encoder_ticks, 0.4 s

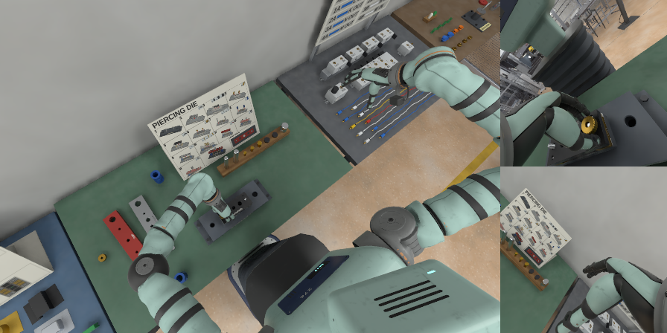R joints 43 128 -29 111 136 -67 33, 377 -441 1303, 0 0 -100, 100 0 0, 81, tips 13 -10 103, 20 89 104, 5 90 105. L joints 75 30 -88 77 147 -95 -81, 380 53 934, 0 1 -100, 95 31 1, 34, tips 12 -16 105, 20 -63 106, 5 -62 105. Torso joints 354. Base. Camera 243 118 1844, 24 -28 -93, -61 -79 8
2535,3502,1715,3307,3597,1282,2419,81,13,-10,103,20,89,104,5,90,105,2900,2387,1051,2919,3724,970,1130,34,12,-16,105,20,-63,106,5,-62,105,354,0,0,2048

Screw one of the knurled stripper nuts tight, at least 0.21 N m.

2535,3501,1712,3307,3595,1284,2418,81,13,-10,103,20,89,104,5,90,105,2861,2545,1039,3122,3521,1413,1437,20,12,-24,105,20,-55,105,5,-57,105,355,0,0,2048
